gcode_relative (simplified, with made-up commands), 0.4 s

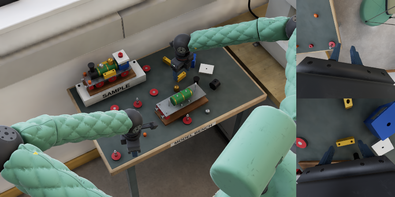R 769 -471 45, 0 0 -100, 2 -100 0, 74. L 555 11 173, 1 0 -100, -82 58 -1, 31. Base. Camera -73 438 1552, 45 -37 -81, -67 -74 -4

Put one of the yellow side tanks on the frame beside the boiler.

T1 G91 G1 X1.1 Y-0.5 Z-21.7 A0.0 B0.0 C0.2 S74.2
T2 G91 G1 X0.3 Y-0.1 Z-0.2
